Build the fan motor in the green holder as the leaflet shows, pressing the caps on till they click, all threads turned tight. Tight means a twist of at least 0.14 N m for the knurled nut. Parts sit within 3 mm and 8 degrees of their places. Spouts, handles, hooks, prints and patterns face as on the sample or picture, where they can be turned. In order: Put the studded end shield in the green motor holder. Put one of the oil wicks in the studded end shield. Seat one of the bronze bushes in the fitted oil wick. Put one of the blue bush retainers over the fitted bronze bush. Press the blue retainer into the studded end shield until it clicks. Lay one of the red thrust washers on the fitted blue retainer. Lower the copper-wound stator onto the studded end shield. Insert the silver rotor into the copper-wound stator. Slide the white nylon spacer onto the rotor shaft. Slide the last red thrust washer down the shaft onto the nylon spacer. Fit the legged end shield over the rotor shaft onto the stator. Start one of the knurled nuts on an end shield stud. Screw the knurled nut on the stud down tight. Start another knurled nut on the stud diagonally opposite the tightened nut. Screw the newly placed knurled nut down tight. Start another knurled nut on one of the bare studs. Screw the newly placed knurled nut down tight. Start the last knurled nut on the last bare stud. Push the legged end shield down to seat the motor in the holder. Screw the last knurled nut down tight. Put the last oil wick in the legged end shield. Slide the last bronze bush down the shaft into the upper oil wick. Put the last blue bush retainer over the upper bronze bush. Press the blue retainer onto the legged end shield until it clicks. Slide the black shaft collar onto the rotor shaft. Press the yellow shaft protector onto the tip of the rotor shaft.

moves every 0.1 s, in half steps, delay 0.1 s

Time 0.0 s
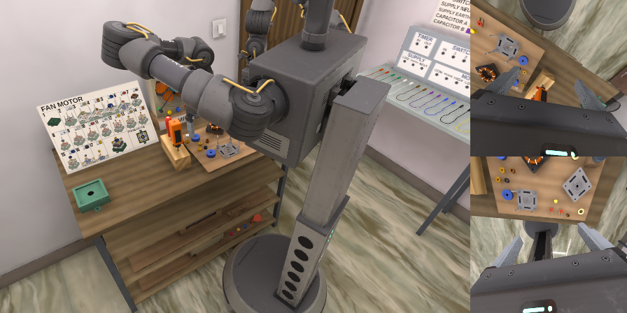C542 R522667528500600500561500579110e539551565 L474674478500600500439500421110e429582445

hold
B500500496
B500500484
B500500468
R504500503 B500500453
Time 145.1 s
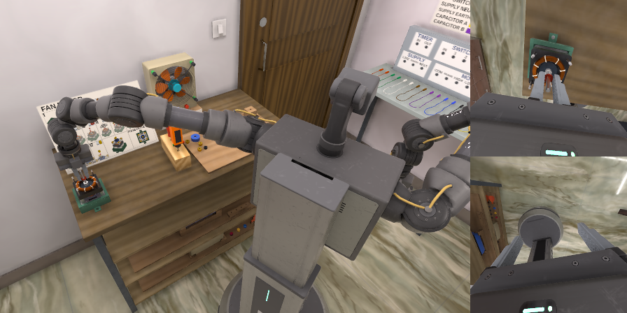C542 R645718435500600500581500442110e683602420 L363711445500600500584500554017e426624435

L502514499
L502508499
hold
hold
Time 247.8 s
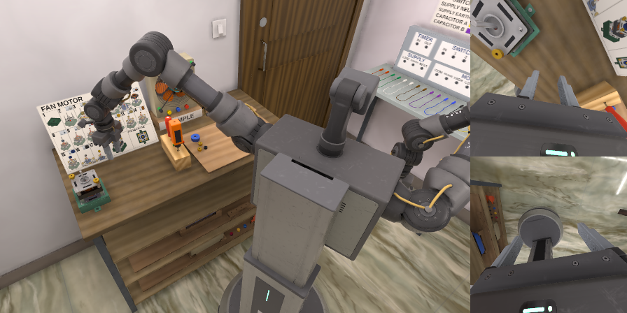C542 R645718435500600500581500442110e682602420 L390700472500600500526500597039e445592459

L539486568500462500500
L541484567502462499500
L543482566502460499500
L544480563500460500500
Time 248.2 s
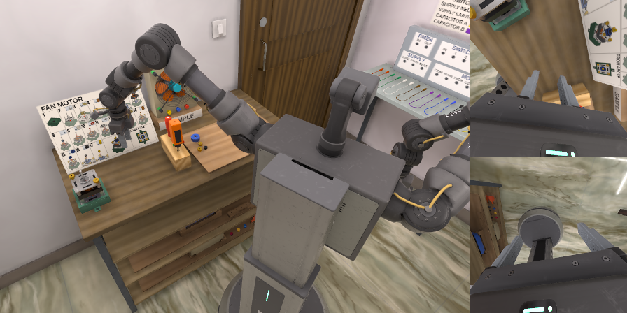C542 R645718435500600500581500442110e682602420 L397698484500600500501500600039e448589461

L546478562500462500500
L547476561500462500500
L550474558502462499500
L551474555502462499500
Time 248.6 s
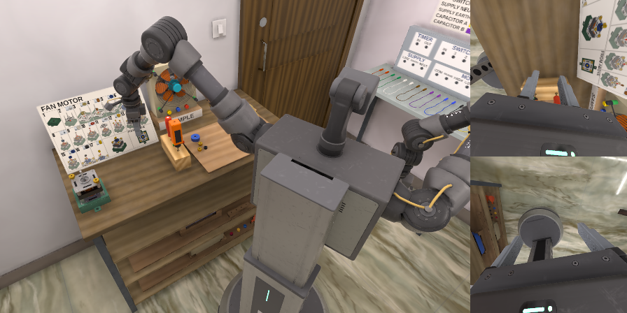C542 R645718435500600500581500442110e682602420 L407693498500600500473500596039e452586464

L550472553500460500500
L554472552499460498500
L556472551499462498500
L559474549502462499500
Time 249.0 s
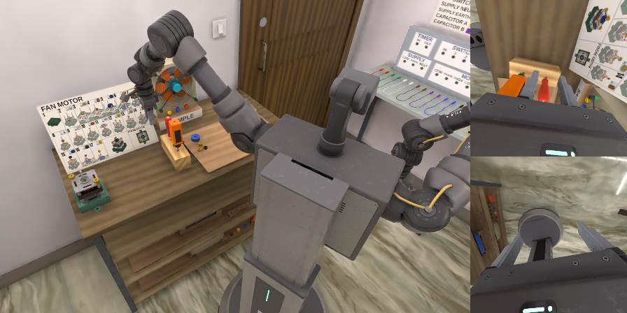C542 R645718435500600500581500442110e682602420 L418687509500600500447500585039e456582466

L562476546502462499500e523484511
L565482542500460500500e520488510
L568488540500460500500e509496505
L571500537500460500500e489508496
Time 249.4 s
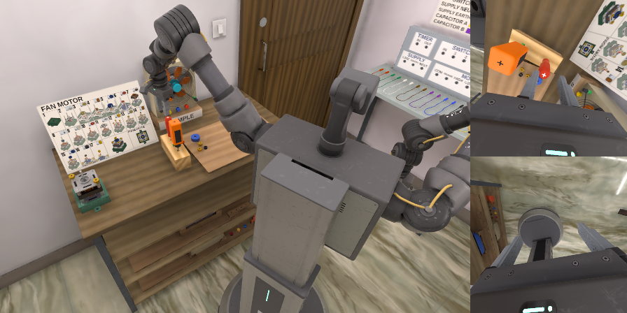C542 R645718435500600500581500442110e682602420 L433683519499600500423500564039e461579468

L570512530501462497500e471520496
L567530523501462497500e455536499
L562542519500462500500e448548507
L555554513500462500500
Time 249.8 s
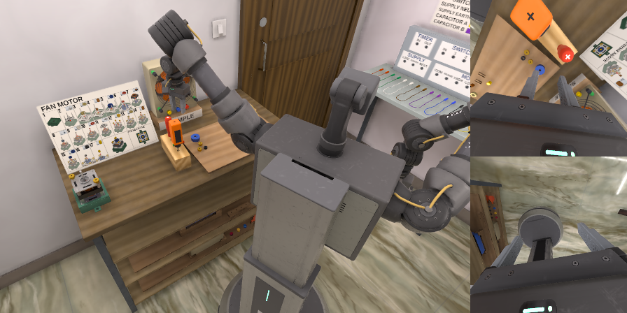C542 R645718435500600500581500442110e683602420 L445687524500600500410500544039e456583468

L550562511500462500500
L543568506499460498500
L538570504499460498500
L533572504500460500500
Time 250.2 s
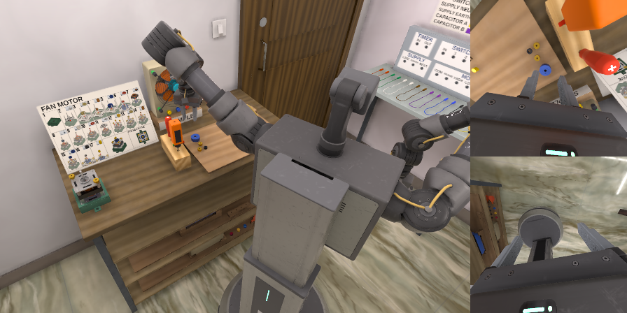C542 R645718435500600500581500442110e683602420 L455700526500600500401500517039e449592473

L529574504500462500500
L523572502502464499500
L521568501502468499500
L518560500500478500500
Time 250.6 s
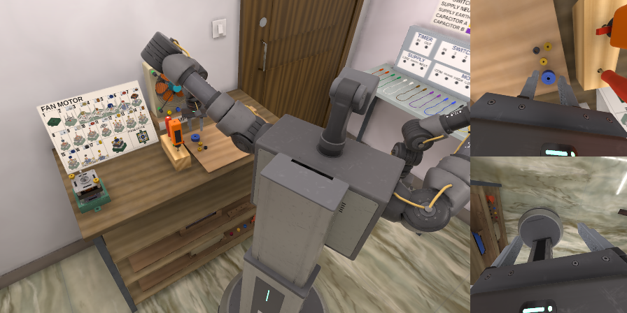C542 R645718435500600500581500442110e683602420 L461717527500600500401500488039e443605483

L513554500500486500500
L507540501
L504524500
L502510499
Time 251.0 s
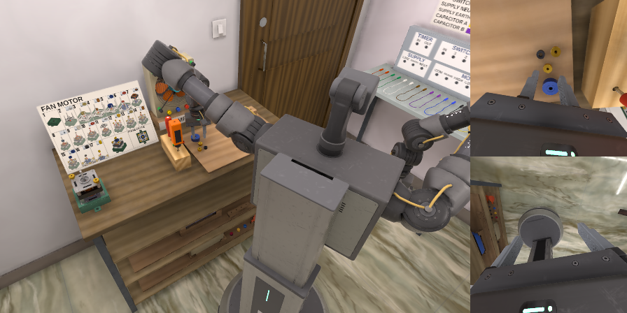C542 R645718435500600500581500442110e683602420 L463725527500600500402500481039e442611487

hold
hold
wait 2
L501506497
L503514496500502500500
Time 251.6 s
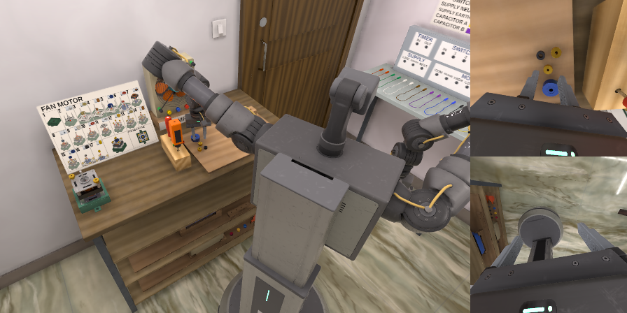C542 R645718435500600500581500442110e683602420 L463726527500600500402500482039e442613488

L505524496
L505530496
L503526496
L500520500
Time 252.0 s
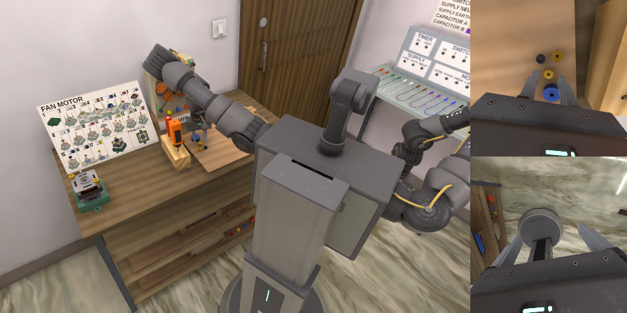C542 R645718435500600500581500442110e683602420 L464730526500600500402500482039e441616489

L500514500
L500510500
hold
hold
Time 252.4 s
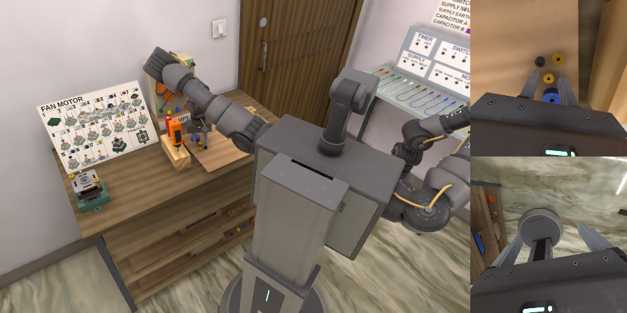C542 R645718435500600500581500442110e683602420 L464734526500600500402500482039e441618491

L499500498500500500472
hold
hold
hold
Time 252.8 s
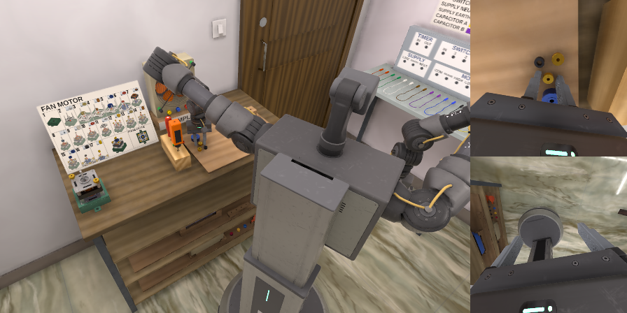C542 R645718435500600500581500442110e683602420 L464734526500600500402500482020e441618491

hold
hold
L500488500
L499474503500498500500
L494452510500492500500
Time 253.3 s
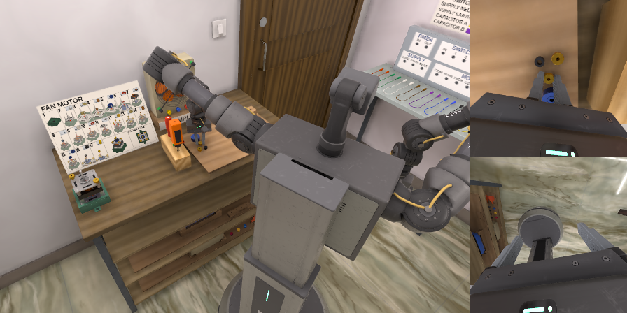C542 R645718435500600500581500442110e683602420 L464733526500600500402500482020e441618491

L485434516500488500500
L471422527500486500500e516448477
L457420536500484500500
L439426539500482500500
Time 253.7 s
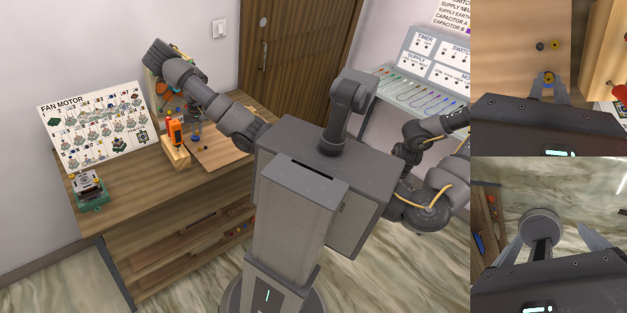C542 R645718435500600500581500442110e683602420 L458717531500600500404500472020e444607485

L425438534500482500500
L415450521500482500500
L408460507501482502500
L406470485501482502500
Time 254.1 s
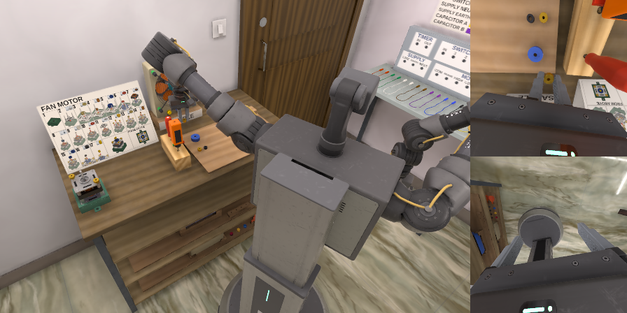C542 R645718435500600500581500442110e683602420 L441706536500600500408500460020e444603481

L404474466500482500500
L405480450500482500500
L408484438500482500500
L414488428499482503500e491490453
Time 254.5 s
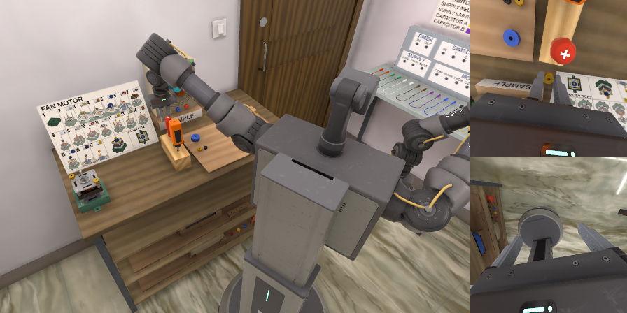C542 R645718435500600500581500442110e683602420 L424702529501600500414501450020e442602476

L420490421499482503500e493488452
L426490416498480501500
L430488414500480500500
L432490411500482500500
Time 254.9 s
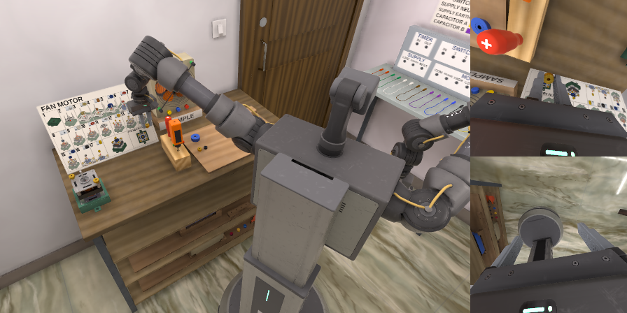C542 R645718435500600500581500442110e683602420 L406699510500600500422500437020e439600462

L433488408500482500500
L439488405498480501500
L443488405498480501500
L444486403499482503500
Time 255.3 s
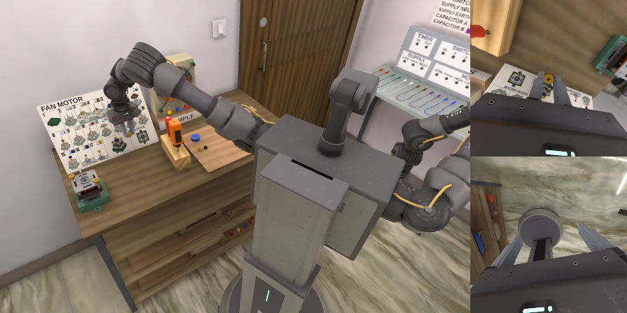C542 R645718435500600500581500442110e683602420 L392697491500600500432500427020e437600451

L445486404501482502500
L444486403500480500500
L446486402500480500500e499502470
L448484401498482501500e498504472
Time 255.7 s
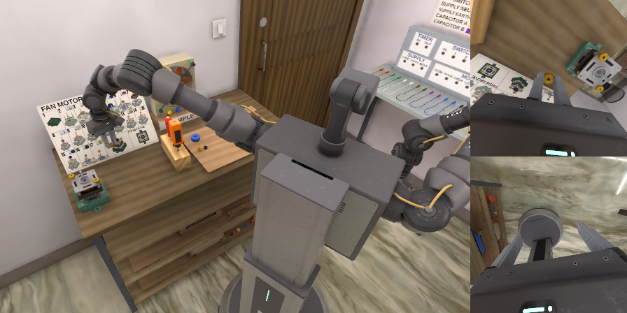C542 R645718435500600500581500442110e683602420 L381694470500600500443501418020e437601442

L450484402498482501500e495510471
L449486400500482500500e490518474
L449492400500482500500
L451500408498482501500
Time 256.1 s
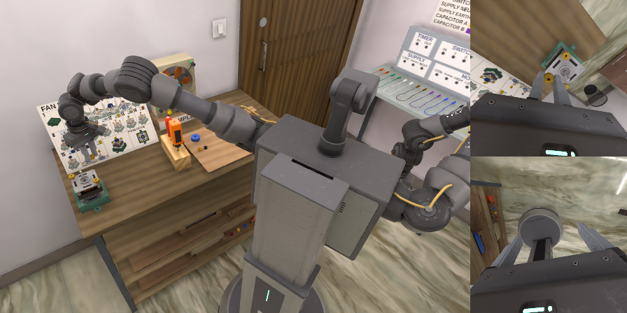C542 R645718435500600500581500442110e683602420 L371692452500600500452501412020e435603437

L457510421498484501500
L467524436498486501500
L474538450498488501500
L483552468500492500500
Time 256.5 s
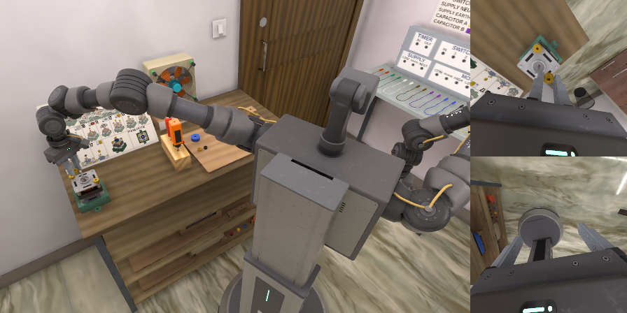C542 R645718435500600500581500442110e683602420 L363695437500600500463500407020e432610434

L490556483500496500500
L497546493
L498532496
L502518499
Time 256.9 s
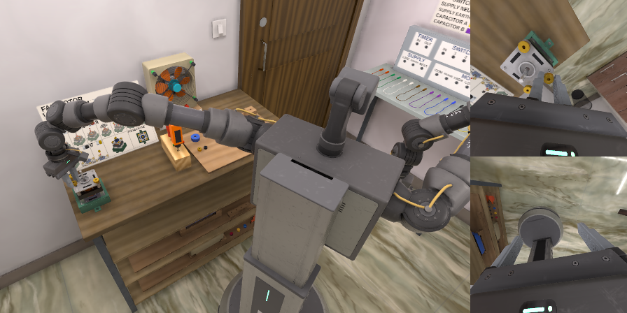C542 R645718435500600500581500442110e683602420 L361705433500600500465500406020e428619432

L500510500
hold
hold
hold
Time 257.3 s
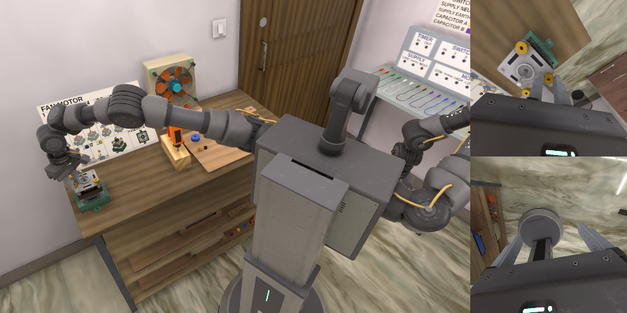C542 R645718435500600500581500442110e683602420 L361707433500600500465500406020e427621432

hold
L502500499
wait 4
L502502499501498502500
L502504499
L501504497500500500500
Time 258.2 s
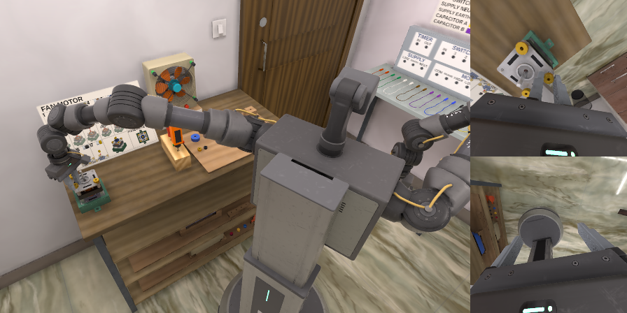C542 R645718435500600500581500442110e683602420 L361708433500600500466500406020e428620430

L499504498
L500506500
L501506502
L500504500
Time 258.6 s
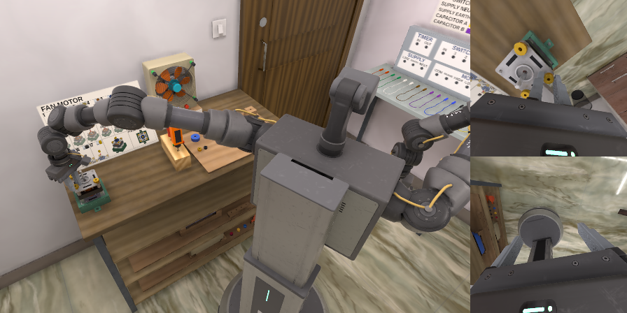C542 R645718435500600500581500442110e683602420 L361709433500600500466500406020e427621431

L500504500
L502506499
L502506499
hold
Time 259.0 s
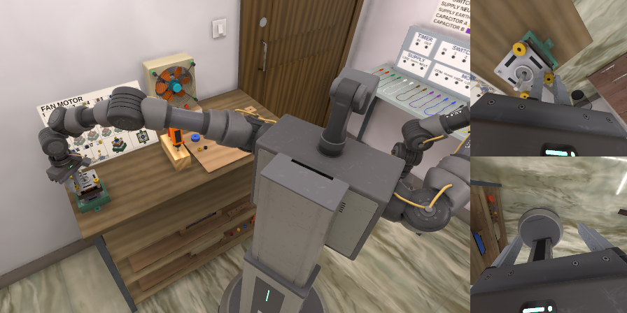C542 R645718435500600500581500442110e683602420 L361710433500600500466500406020e427622431

hold
L500502500500546500500
L500502500500592500500
L500502500500616500500
